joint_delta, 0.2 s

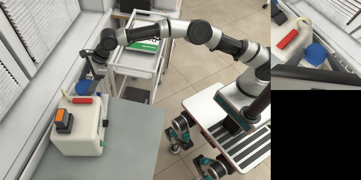R joints -46 65 38 38 -24 53 -19, 399 726 1046, 5 54 -84, 99 -10 0, 95. Torso joints 222. Camera -220 800 1808, 51 -29 -81, -50 -87 -1

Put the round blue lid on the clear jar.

R496505500489500510498515
